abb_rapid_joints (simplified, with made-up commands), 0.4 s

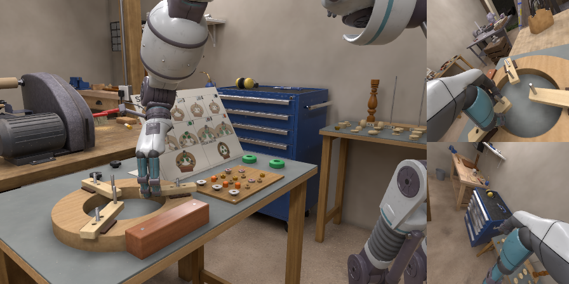R joints 113 22 -60 113 67 -115 78, 599 53 573, 0 0 -100, 100 0 0, 119, tips 21 -14 152, 30 130 154, 6 130 155. L joints 87 130 -120 107 77 -78 160, -104 774 65, -2 -4 -100, 100 2 -2, 28, tips 21 -30 153, 33 -82 154, 8 -74 155. Torso joints 517. Base. Camera -887 663 373, 97 -5 -24, -5 -100 0
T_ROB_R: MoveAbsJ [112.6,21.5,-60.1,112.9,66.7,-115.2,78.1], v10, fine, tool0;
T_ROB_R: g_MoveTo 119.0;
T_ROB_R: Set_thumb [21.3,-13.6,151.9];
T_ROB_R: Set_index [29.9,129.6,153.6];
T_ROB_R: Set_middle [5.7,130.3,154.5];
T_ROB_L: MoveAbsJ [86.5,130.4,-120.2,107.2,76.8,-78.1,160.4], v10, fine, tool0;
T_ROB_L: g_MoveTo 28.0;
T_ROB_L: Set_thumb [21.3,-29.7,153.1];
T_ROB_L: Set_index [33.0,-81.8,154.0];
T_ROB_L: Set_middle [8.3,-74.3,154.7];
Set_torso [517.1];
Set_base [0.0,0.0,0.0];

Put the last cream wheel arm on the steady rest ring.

T_ROB_L: MoveAbsJ [86.6,130.2,-120.6,107.1,76.7,-77.7,160.5], v10, fine, tool0;
T_ROB_L: g_MoveTo 13.1;
T_ROB_L: Set_thumb [21.9,-52.6,147.1];
T_ROB_L: Set_index [32.2,-75.0,152.2];
T_ROB_L: Set_middle [7.6,-60.2,148.4];
